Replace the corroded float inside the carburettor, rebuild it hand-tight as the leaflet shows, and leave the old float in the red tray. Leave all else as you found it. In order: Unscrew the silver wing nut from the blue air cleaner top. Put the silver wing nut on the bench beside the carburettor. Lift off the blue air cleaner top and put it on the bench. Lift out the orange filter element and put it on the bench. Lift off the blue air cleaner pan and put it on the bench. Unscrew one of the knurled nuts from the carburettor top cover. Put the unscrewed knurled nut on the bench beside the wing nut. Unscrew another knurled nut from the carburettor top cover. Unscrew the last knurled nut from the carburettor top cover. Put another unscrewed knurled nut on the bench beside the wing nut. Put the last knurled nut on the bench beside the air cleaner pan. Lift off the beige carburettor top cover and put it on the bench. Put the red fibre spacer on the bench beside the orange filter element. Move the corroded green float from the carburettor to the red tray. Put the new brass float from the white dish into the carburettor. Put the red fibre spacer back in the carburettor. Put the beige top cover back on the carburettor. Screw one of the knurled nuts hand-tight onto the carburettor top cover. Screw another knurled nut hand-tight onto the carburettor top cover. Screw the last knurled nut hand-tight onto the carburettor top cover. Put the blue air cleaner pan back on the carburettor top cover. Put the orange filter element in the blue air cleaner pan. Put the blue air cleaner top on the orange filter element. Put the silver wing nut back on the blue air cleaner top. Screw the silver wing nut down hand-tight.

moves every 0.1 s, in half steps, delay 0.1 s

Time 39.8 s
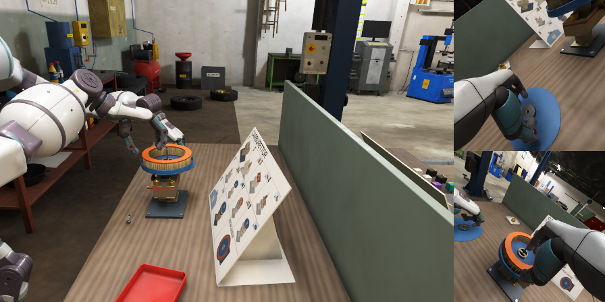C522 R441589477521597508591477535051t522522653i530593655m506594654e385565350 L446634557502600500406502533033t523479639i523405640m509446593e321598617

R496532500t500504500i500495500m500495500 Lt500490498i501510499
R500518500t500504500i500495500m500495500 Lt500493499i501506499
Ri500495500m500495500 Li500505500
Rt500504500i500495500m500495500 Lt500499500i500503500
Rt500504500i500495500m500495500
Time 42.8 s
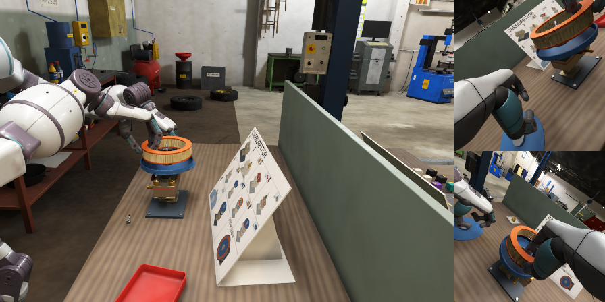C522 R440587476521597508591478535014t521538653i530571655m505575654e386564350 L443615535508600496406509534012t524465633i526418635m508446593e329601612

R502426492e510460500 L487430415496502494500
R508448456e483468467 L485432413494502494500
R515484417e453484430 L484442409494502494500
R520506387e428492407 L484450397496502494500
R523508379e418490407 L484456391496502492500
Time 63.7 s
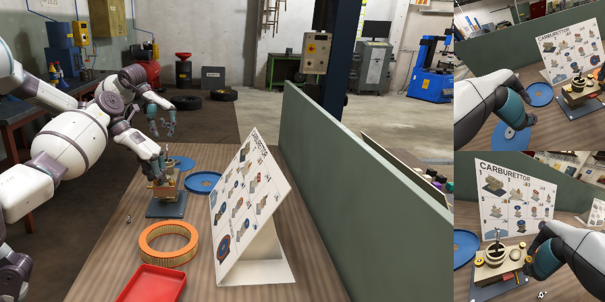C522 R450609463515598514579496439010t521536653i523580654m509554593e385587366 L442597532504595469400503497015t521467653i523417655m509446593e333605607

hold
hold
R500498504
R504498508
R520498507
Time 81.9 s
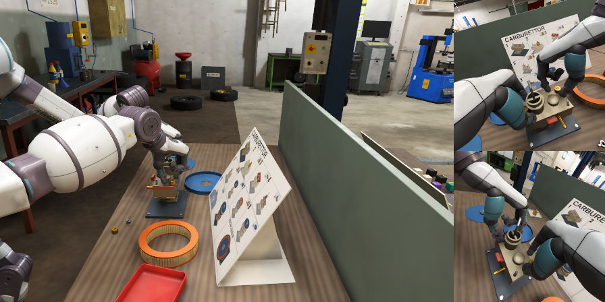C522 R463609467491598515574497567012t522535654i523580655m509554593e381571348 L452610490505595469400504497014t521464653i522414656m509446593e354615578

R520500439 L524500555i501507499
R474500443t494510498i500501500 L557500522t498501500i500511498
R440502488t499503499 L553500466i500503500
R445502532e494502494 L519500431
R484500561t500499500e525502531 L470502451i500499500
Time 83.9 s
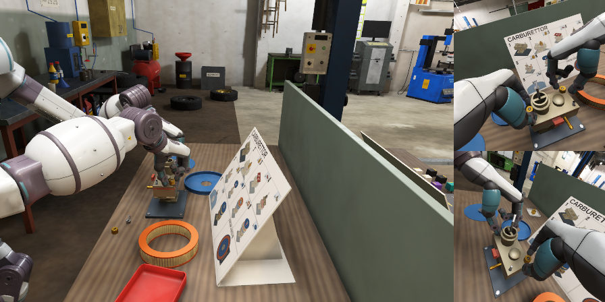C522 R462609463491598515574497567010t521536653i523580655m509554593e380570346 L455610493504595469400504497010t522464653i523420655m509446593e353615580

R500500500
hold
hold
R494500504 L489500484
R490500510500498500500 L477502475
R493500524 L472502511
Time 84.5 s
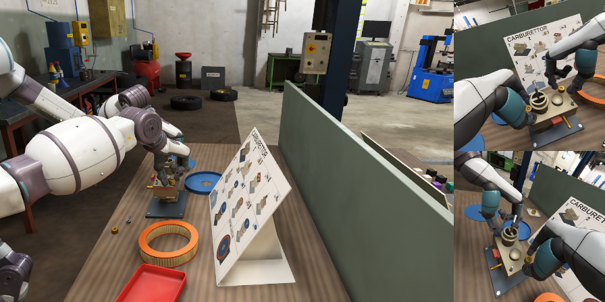C522 R462608464491598515574497567010t521536653i523580655m509554593e380570346 L453610491504595469400503497011t521464653i523420655m509446593e353615579

R507500530 L482500555i500502500
R536500505 L522500559e489482536
R551500470 L555500530i501510498e522480503
R524500441 L553500472e541490466
R480502437t495510499 L523504431i500501500e536504451
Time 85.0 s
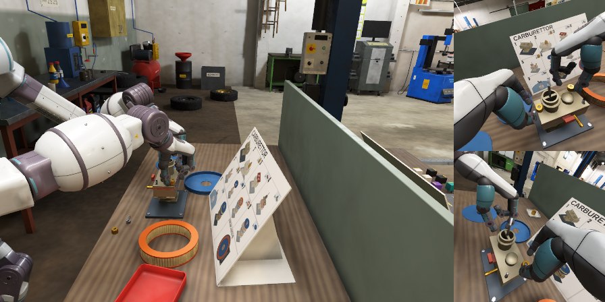C522 R467608464491598515573497568017t524529654i523580655m509554593e382570349 L457609499504595469400504497010t521464653i523421654m509446593e352613583

R445502482 L472502437i499499501
R443496534t500501500 L439500470t510496501
R481498563 L447504524t512492500i500499500
R520502565i502489498 L477500567t503497500i501504499
R555498516i501493499 L524500559t500499500i501507499
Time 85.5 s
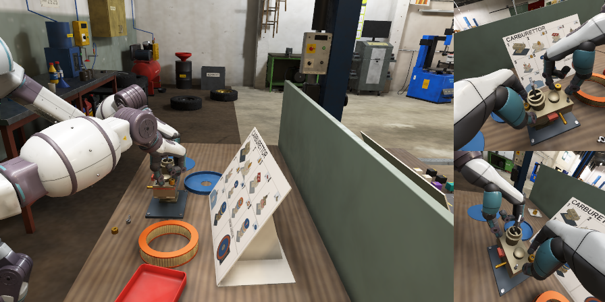C522 R460609465491598515573496568011t521537653i523582655m509554593e379571345 L451610493505595469400504497014t522463653i523412656m509446593e352615580

R557500466i500499500e510488506 L557500524t499501500i501511498
R521500435e481486467 L553500466i500503499
R481502433t493511498 L523500431i500499500
R445502486t497506499 L472502439
R440498538t500501500 L439502470t511495500
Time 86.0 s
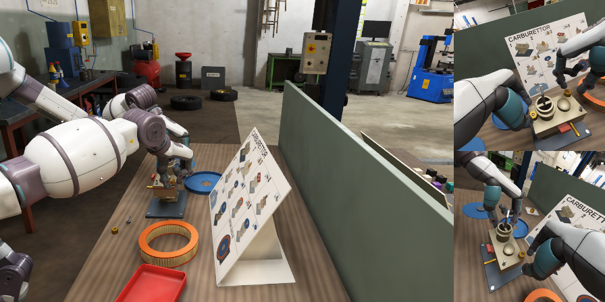C522 R464609458490598515573497568010t521536653i523579655m509554593e379569345 L458609492503595470400503497017t508470653i523421655m509446593e355614579

R486498557 L447504524t512492500e461506536
R532502549i502489498 L475500567t502498500
R562498510i501493499 L524498559i501507499
R549500478i500499500 L557500524i500511498
R512502448t497509498 L553500466i500503499
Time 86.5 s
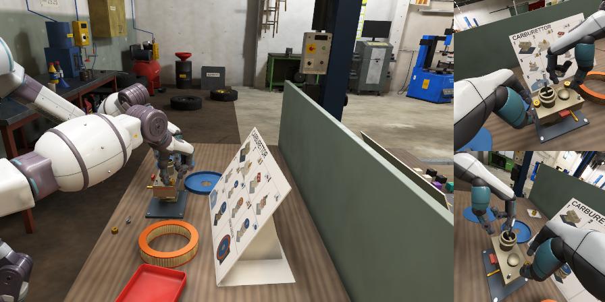C522 R466608466490598515573497568019t524527655i524579655m509554593e382571349 L454610499505595469400504497010t522463653i523420655m509446593e350614584

R472504445t497511498e464490451 L523502433i500499500
R441502486 L472500441
R441496536t500501500 L439500470t511496500
R486500555t500499500 L445504520t513492500
R536502545i502489498 L477500565t503498500
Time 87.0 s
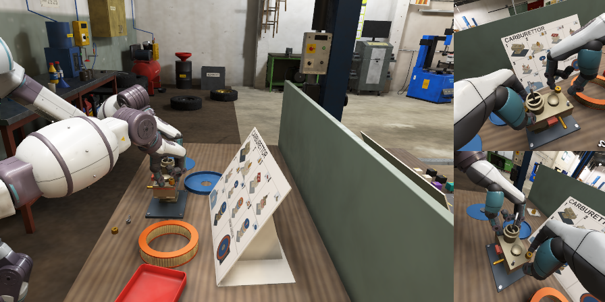C522 R459608462491598516573496568013t521538653i522587656m509554593e378570343 L452609490504595470400504497014t521464653i522414656m509446593e354615578

R564498508 L524502559i501507499
R549500478i500499500 L557502526t499501500i500512498
R510502450 L553500468i500503499e543490466
R470504447t500509499 L521500431e540500455
R441502486t501503500e472496461 L470500441i500498500
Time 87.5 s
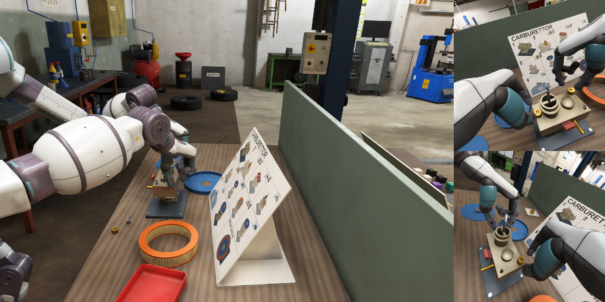C522 R467608460490598515573497568011t521536653i523579655m509554593e381570348 L459610495504595469400503497011t515466653i523422654m509446593e354613581

R439498536t501500500 L437502467
R488498556t500499500i500498499 L447502520t513493500
R534504547i502488498 L477500565t503498500i500503500
R564500508 L524502559i501507499
R549502478i500499500 L557500526t499500500i501511498
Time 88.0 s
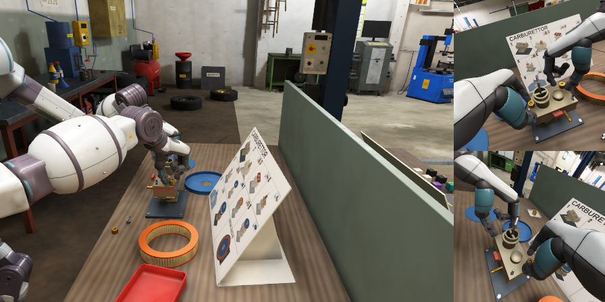C522 R464608466491598515573497568014t522532654i523579655m509554593e381571348 L451610497505595470400504497012t522463653i523416656m509446593e351615583

R510502450i500501500 L553500466t499500500i500503500
R468504447t500508498 L521500429i500499500
R442500488t500502499e471496465 L470502449
R445498536e498500498 L437502485t511497501i500499500
R480498551t500499501 L445504528t513493500
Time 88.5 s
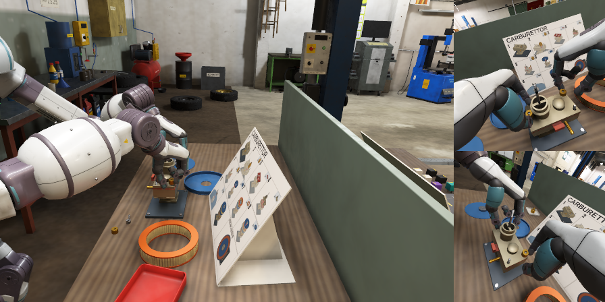C522 R461608459491598515574496568013t521537653i522587656m509554593e378570343 L455609491504595469400503498013t516467653i524420654m509446593e356614578

R511506536i501490499 L478502551t504498500
R528498507i500493499 L526502547t501500500i500508499e499482522
R516500491i500498500 L557500516i500510498e526480495
R507500484i500501500 L553498468i500503499e543490464
L519500431i500499500e536504451
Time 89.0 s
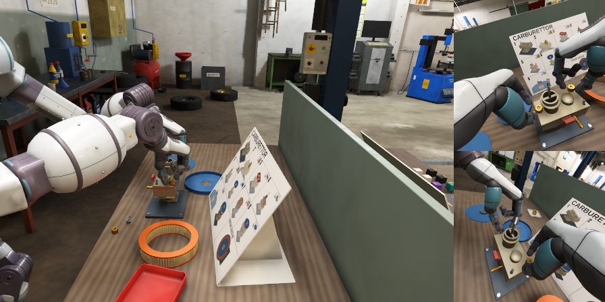C522 R462608464491598515573497568010t521536654i523578655m509554593e381570347 L458609498504595469400503497009t522463653i523421654m509446593e352613583

R500502496 L470502451
L440504488t511497501
L447504528t513494500
L478498547t504498500
L524500545t501500500i500508499
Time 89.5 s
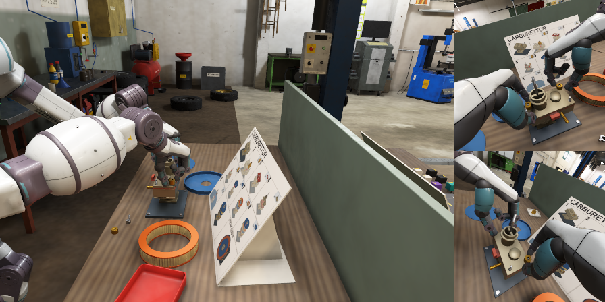C522 R463608463491598515573496568010t521536654i523580655m509554593e380570346 L451609494505595469400504497014t522463653i523411656m509446593e351615581

L557500518t498500500i500510498
L553500470i500504499
L521500433i500500501
L470502451i500499500
L441504486t510497501i500499500
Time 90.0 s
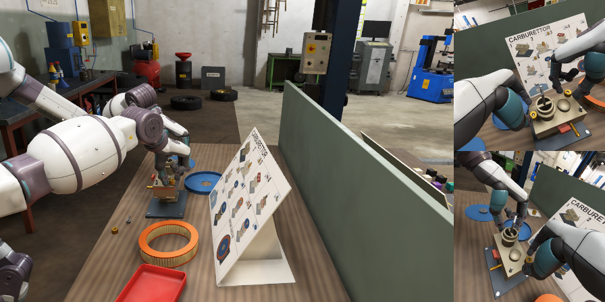C522 R463608464491598515573497568010t521536654i523580655m509554593e380570347 L458609493504595469400503497014t507468652i523421655m509446593e356613579

L447504526t513494501
L478498549t505498500e470492543
L524500545t501500500i500507499e499484524
L557502518i500509499e526484493
L553500468i500502500e544492462
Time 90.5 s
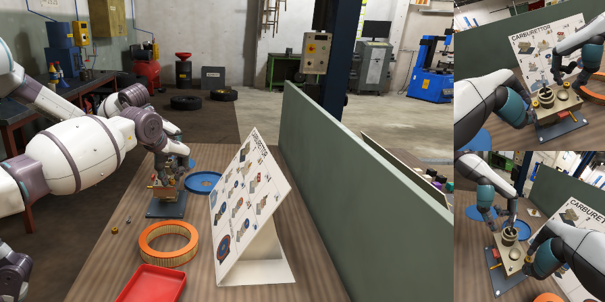C522 R462608463491598515573497568010t521536654i523580655m509554593e380570346 L454610498504595469400504497010t522463653i523420655m509446593e350614584

L521500433
L470502451i500499500
L438504488t510498501
L447506526t513494500
L478500547t504498500
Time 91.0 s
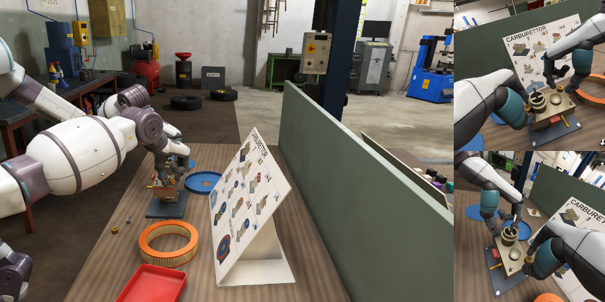C522 R462609463491598515573497568010t521536654i523580655m509554593e380570346 L452609492504595469400504497012t520464653i523417656m509446593e354615580

L526502543t501500500i500507499
L557502518i501509498
L549500470i500502499
L515500435t499500500
L480500447
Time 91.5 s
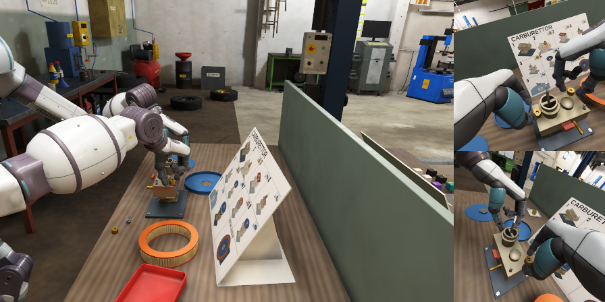C522 R463608464491598515573497568010t521536654i523580655m509554593e380570346 L458610495504595469400503497012t515466653i523421654m509446593e354613581

L467502479t510495500
L480504511500498500500t508493499e483502519
L495500522t502498500
L503500516
L502502506t499501500
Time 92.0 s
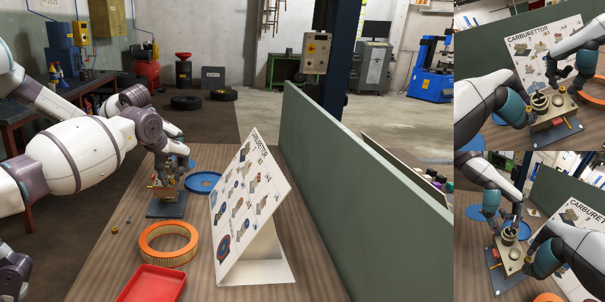C522 R462608463491598515573497568010t521536654i523580655m509554593e380570346 L454609493504595469400503497009t523463653i523421654m509446593e354614580

Lt499501500
hold
Lt499500500
hold
hold
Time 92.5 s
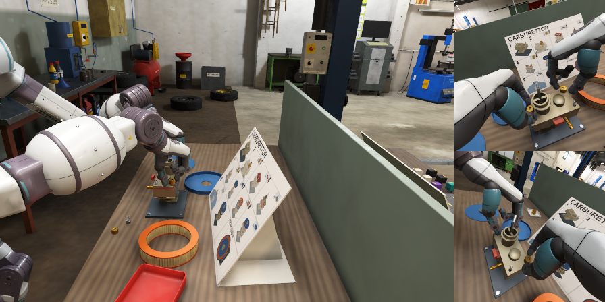C522 R462608463491598515573497568010t521536654i523580655m509554593e380570346 L455609493504595469400503497010t522464653i523421654m509446593e354614580

Rt500505500i500497500 Lt500497500i500502500
R500502500t500506499i500495500 L498500500t500495500i500503500
R500502502500502500500t500506499
Rt500505500i501495500 Lt500496500i500503500
Rt500502499i500497499 Lt500501500i500503500
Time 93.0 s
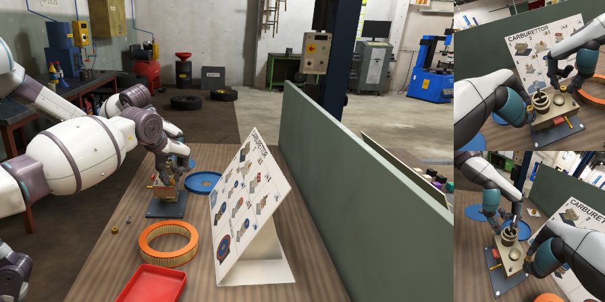C522 R463608463491598515574496568004t521541653i524576655m509554593e380570346 L454609493504595469400503497005t521460653i524423655m509446593e353614580

Rt501509497i501490497m500500497 Lt500498499i500502499
Rt502515495i503485495m500499496 Lt501491497i501508497m500500497
Rt502517495i503484495m500500496 Lt501483495i502513496m500501496
Ri503483494m500500496 Lt502483495i503514496m500501496
Rm500500496 Lm500500496
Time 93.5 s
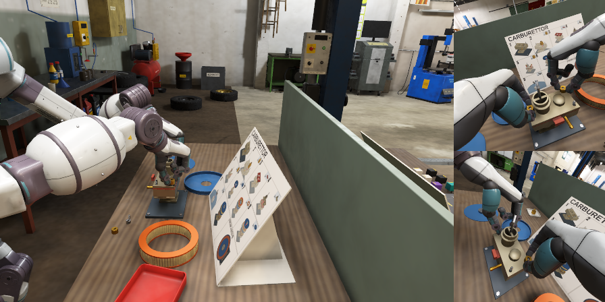C522 R463609463491598515574497567001t521542653i525575655m509554588e380570346 L454610493504595469400503497001t521458652i524425654m509446590e353614580

Rm500500496 Li502515495m500500496
R500498500m500500496 Lm500500496
R500490500 L500496500m500500496
R500480500t503517495m500500496 L500492500
R500474500 L500484502m500500496
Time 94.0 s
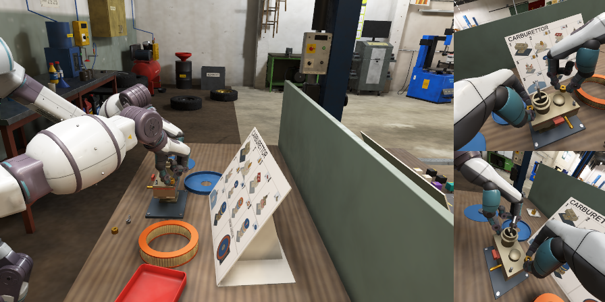C522 R463607463491598515574497567001t521542653i524574655m509554582e380570346 L454609493504595469400503497001t521458653i524425654m509446583e353614580

R502472502 L500482502
R500460498m500502498 L500482502
R490448490 L502488502i502514495m500498498
R467468465 L500492504
R444502444e450490438 L500494508
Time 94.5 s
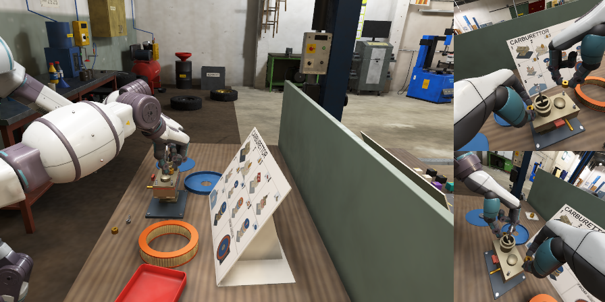C522 R461598462491598515574496567002t521542653i524574655m509556579e381567346 L455606494504595469400503497002t521458653i524426654m509445579e355613580

R429530427 L497492516
R427542425 L497486526
R440566438 L488490540
R456588456t504517495i502484495 L478496553
R463600467 L465498579
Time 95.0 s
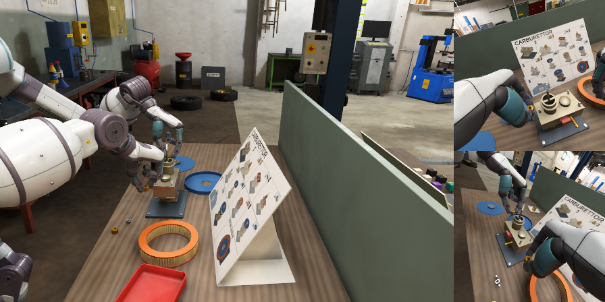C522 R446608446492598515574496567002t521542653i524574655m509556578e365567329 L453603500504595469400503497002t521458653i524426654m509444579e353612584

R465600469e455520474 L458502592
R471602471500500502500e463520483 L469526567
R481598481e472524493 L485560527
R492574490 L500594500
R502540498 L504616494
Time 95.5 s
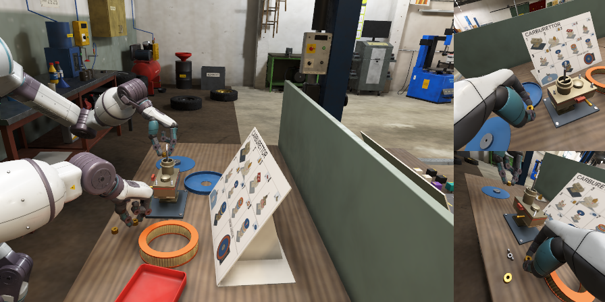C522 R439633439490598515574497567002t522543653i524575655m509556578e355573324 L446611515504595469400503497002t521458653i524426654m509444579e339612596

R504514502 L502626496
L498616500
L498580502
L498540500
Lt504484495
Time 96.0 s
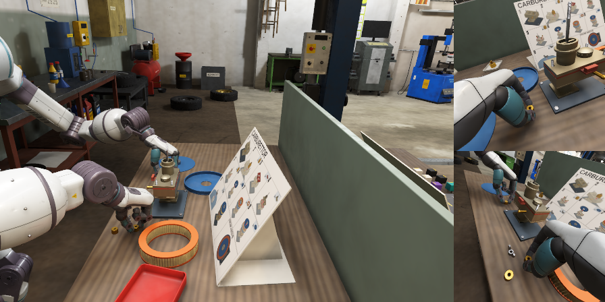C522 R439636440490598515574497568002t522543653i524575655m509556578e354575325 L446636514504595469400503497002t521458653i524426654m509444579e328620594

L500504500
hold
hold
L500500500
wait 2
Rt501508498i501491498 Lt501492498i501507498
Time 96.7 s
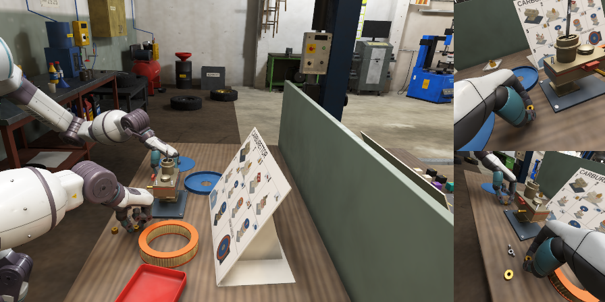C522 R439636439490598515574497567002t522543653i524575655m509556578e354575325 L446637514504595469400503497002t522458653i524426654m509444579e327620594

R500502500t501500500i500499500 L500502500t499500500i500501500
Rt500499500i500501500 Lt500501500i500499500
hold
Rt500499500i500501500 Lt501501500
Li500499500
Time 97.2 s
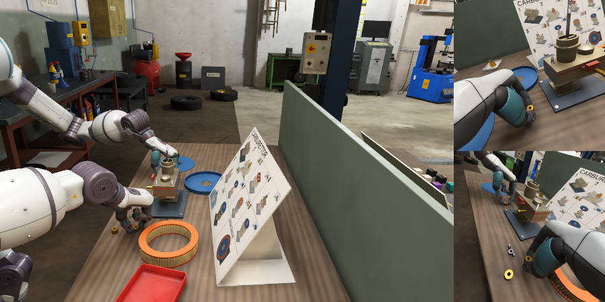C522 R439636439490598515574497567005t522541653i524577655m509556578e354575325 L446637514504595469400503497005t522459653i524423654m509444579e327620594

Rt500495499i499504499m500500501 Lt500506500i499495500m500500501
R500498500t500490500i499509499m500500502 L500496498t500510500i499492500m500500502
R500482500t500489500i499507499m500498508 L500472496t499511500m500501509
R500460500t500495500i500503500m500498510 L502450496t500506500i500498500m500499508
R502424500m500499509 L500448508t500501500m499500508e517480517
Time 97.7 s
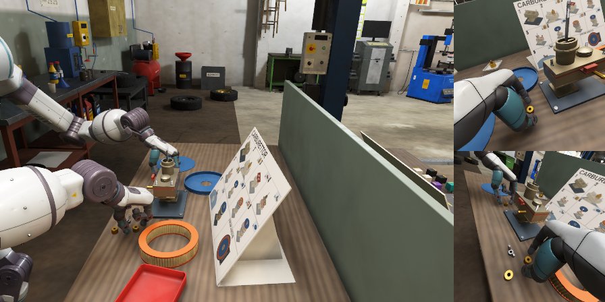C522 R439634440490598515574497567018t522531653i523585654m509555584e354575324 L446634513504595469400503497019t521469653i523416654m509445585e328620594

R502398498t500501500m500499504 L495468518t500498500m500500503
R502380494m500500503 L495486518m500500503
R502382492m500501503e508450488 Lm500500502
R502408492 L500500502m500500502
R502440494 Lm500501502
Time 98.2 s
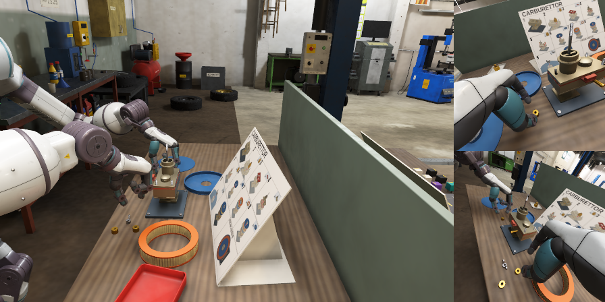C522 R439608438491598515574496567017t522531653i523584655m509554592e355566322 L446628516504595469400503497017t522468653i523416654m509445591e330617597

R500476498
hold
hold
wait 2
Lt500501501i500497501m500500501
Lt499511502i500487502m499499511
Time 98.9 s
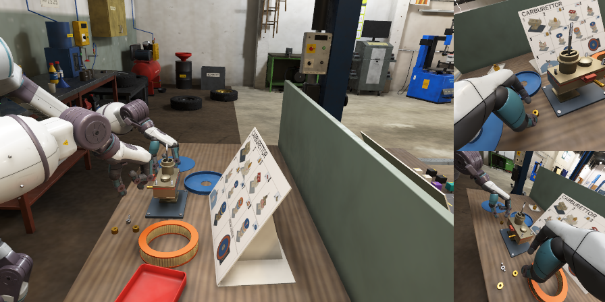C522 R440603438490598515574497567018t522531653i523584655m509555593e356562321 L446628516504595469400503497017t522468653i523416654m509446592e330617597

Lt499527503i503473503m498482542
Lt500537500i508464500m497448557
Lt501533497i508470497m501432544
Li507483496m502452517
Lm503473501
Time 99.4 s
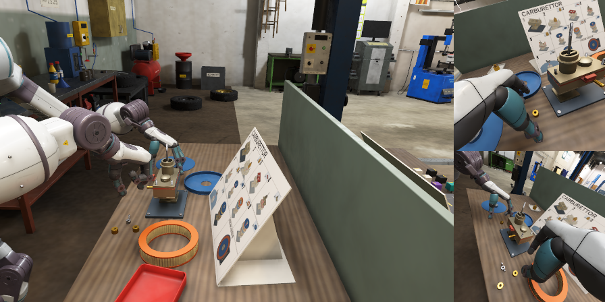C522 R440603438490598515574497567018t522531653i523584655m509555593e356562321 L446628516504595469400503497098t521506654i530377656m506398653e330617597

Lm501488499
hold
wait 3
Ri500501501
Rt499492502i498510502
Rt499477503i498524502
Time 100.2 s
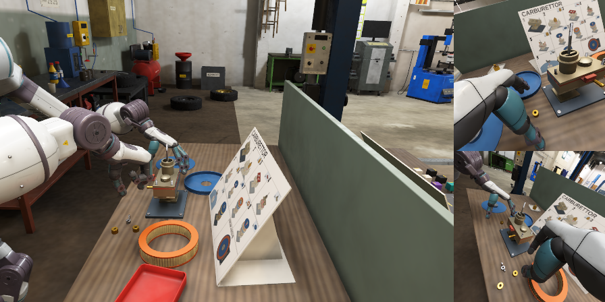C522 R440603438490598515574497567019t522531653i523586655m509555593e356562321 L446628516504595469400503497119t522514652i533370654m509370654e330617597

Rt500466501i499533500
Rt501465497i501530497
Ri501520496
Rt500489497
hold
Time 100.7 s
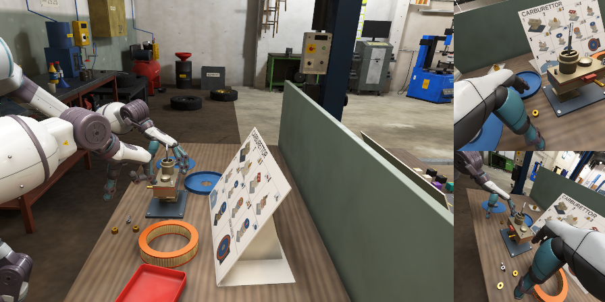C522 R440603438490598515574497567082t522488653i522628653m509555593e356562321 L446628516504595469400503497119t522514652i533370654m509370654e330617597

hold
hold
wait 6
R500500492498514498500t500503501i499497501 L502482492502502500500t500493501i500506501m500504500
R501500484496528494500t500507502i499494502 L505458482506504500500t500489501i500510501m500507500
R499500480494534492500t500510501i500491501 L509424466510506500500t500488501i500511500m500510500
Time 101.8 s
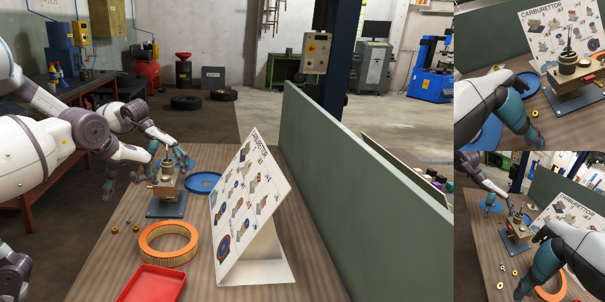C522 R440603437492599515578497563083t521488652i521627653m509555593e356562321 L446626515504595470400503498115t522509653i533375655m509372654e330616597

R499502480494534494500t500511501i500490501 L512402456512506500500t500489500i500510500m500510500
R501500480494536494500t500510500i500490500 L514390449514508501500t500489500i500509500m500511500
R503502480494536494500t500510500i500490500 L516394447514508501500t500489500i501510500m500511500
R501502482494536492500t500510500i500490500 L518404441516510501500t500489500i501510500m500511500
R501502484494534492500t500509499i500490496 L521410435520510501500t500495500i500505500m500510500
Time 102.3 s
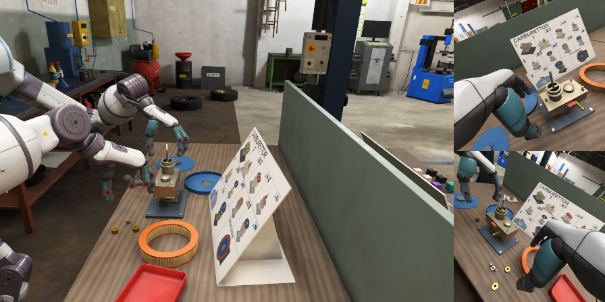C522 R440604432502599512593494536057t522505654i521610655m509555593e352562319 L449602504502598480400503504079t522491653i534392655m509390654e351609590

R501500484494534494500t500509494i501490490e506504504 L521408427522512501500t500497500i500505500m500505500e613434438
R501500482494536494500t501509488i502491486 L521406423522512501500t500497500i500504500m500505500e611426434
R501500482494536494500t502509484i503492485 L521414427520510501500i500502500m500501500
R501500484492536494500t502506487i502491491 L516432437516508501500t500501500i500501500m500501500
R503498484492536494500t501507492i502491496 L509490462508506500500t500499500i500501500m500501500
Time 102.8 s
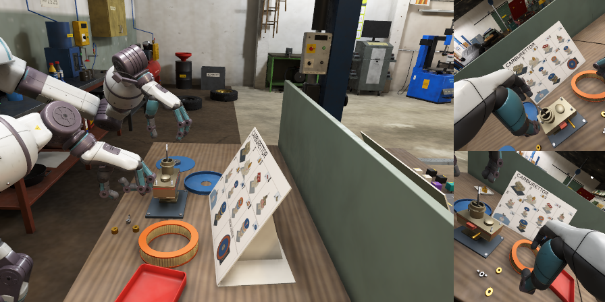C522 R441604427510599506599490506032t524521639i524593637m509555593e353565320 L454580487500600498401501514066t522485653i534399655m509398654e377593574

R501500486492532494500t500508496i501490499 L504548488t500493500i500504500m500504500
R500502492494520496500t500510498i501494500 L500578504t500499500i500501500m500501500
R500500498496508498500i500496500 L500564506
Rt500503500 L498554502
L498556500
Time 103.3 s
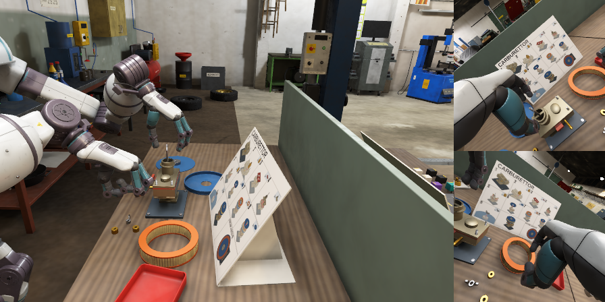C522 R441604424514599500598486488015t524533633i526582635m509555593e356568323 L455590484500600500401500516063t522483653i534400655m509400654e377595571

R500500500500500500500t500501500 L498560498
Rt500499499i500499499 L500562500e476522511
Rt501503499i501496499m500500498 L500556502
Rt500502500i500501500m500499500 L500542502
Rt500502500i500499500m500500499 L498526500
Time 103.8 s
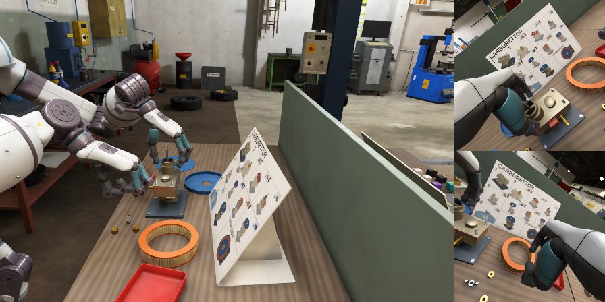C522 R441603424515599500598486488012t524534633i526579635m509555592e356568323 L455604484500600500401500516064t522484653i534400655m509400654e371601573

R500502498i500502501m500500501
hold
Ri500501500
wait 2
L500506500t500497500i500504500m500503500
L500512498t500496500i500505500m500505500
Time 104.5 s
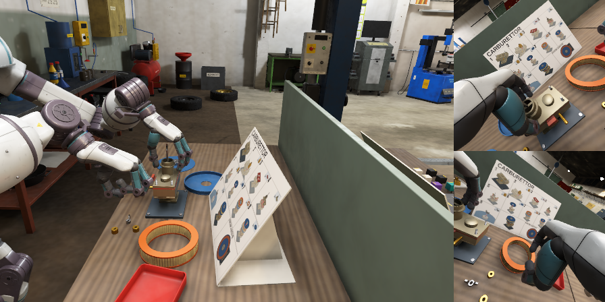C522 R441604424514599500598486488012t524536633i526581635m509554593e356568323 L455606484500600500401500516064t522484653i534400655m509400654e370603574

L500514498t500496500i500505500
L500510498t500496500i500505500m500505500
L500506500t500496500i500505500m500505500
Lt500496500i500505500m500505500
Lt500496500i500505500m500505500
